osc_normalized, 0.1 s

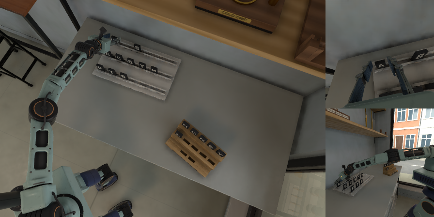R 556 704 84, 59 46 -67, 62 -79 0, 54. Base. Camera 408 -64 1147, 16 24 -96, 86 -51 1

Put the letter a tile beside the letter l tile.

[0.001, -0.001, -0.009, 0.000, 0.000, 0.000, 0.22, 0.000, 0.000, 0.000]
